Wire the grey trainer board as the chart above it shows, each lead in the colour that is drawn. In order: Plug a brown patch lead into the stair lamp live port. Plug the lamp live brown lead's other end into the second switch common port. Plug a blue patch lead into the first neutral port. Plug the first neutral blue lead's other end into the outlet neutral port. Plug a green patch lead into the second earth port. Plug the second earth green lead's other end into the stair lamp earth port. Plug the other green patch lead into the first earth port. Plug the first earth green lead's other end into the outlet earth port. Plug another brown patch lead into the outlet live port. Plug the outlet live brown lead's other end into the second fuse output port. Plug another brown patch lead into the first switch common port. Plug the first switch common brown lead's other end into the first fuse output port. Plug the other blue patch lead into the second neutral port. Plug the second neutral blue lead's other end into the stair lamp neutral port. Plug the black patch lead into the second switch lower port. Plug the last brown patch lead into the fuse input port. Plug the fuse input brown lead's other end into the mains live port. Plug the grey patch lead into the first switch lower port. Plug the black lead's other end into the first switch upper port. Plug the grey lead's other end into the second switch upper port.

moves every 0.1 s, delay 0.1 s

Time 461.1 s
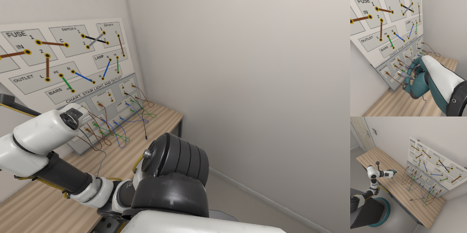C542 R403573326427566517516493598000t520535606i521555608m507545562r490543556l478542551e452618274 E416543

B488455486
B488454486
B489455487
B489457487
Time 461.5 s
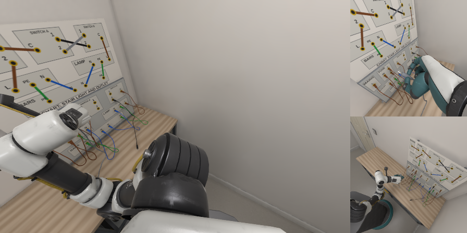C542 R402573326427566517516493598000t520535606i521555608m507545562r490543556l478542551e451618273 E416543

B490459487
B490464489
B492468491
B493475493
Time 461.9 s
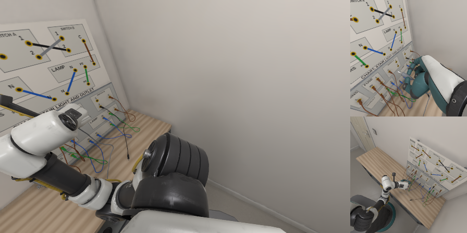C542 R402573325427566517516493598000t520535606i521555608m507545562r490543556l478542551e451618272 E416543

B496482494
B497490496
hold
hold
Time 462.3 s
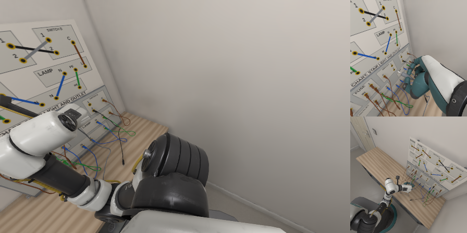C543 R402573325426566516516493598000t520535606i521555608m507545562r490543556l478542551e451618272 E416543

hold
hold
hold
hold
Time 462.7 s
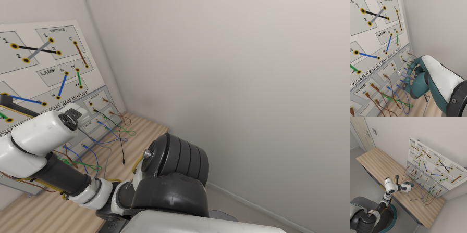C542 R402573326427566517516493598000t520535606i521555608m507545562r490543556l478542551e452618276 E416543

hold
hold
hold
E502500
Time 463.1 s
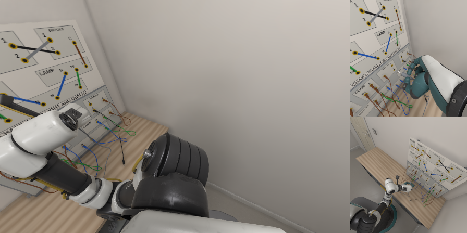C542 R402573326427566517516493598000t520535606i521555608m507545562r490543556l478542551e452618275 E416543

E518500
E547500
E581500
E608500
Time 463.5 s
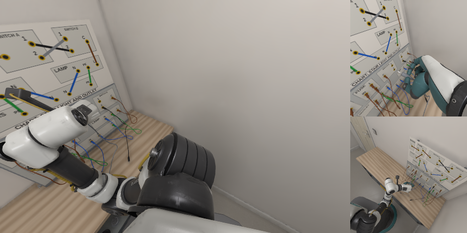C542 R412573335429566524526493596000t520535606i521555608m507545562r490543556l478542551e457618280 E422543

E620500
E612500
E586500
hold
